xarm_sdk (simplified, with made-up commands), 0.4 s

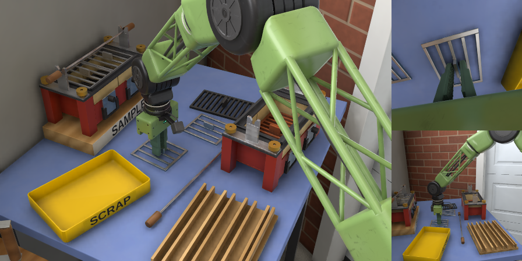R 985 162 1, 0 0 -100, -57 82 0, 15. Base. Camera 65 416 797, 74 -29 -60, -35 -94 1
arm.set_servo_cartesian([985.0, 161.8, 1.5, -180.0, -0.1, -145.2])
arm.set_gripper_position(122)
base.move(0.0, 0.0, 0.0)

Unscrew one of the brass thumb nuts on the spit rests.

arm.set_servo_cartesian([984.9, 161.8, 8.5, -180.0, 0.1, -145.2])
base.move(-0.1, 0.0, 0.0)
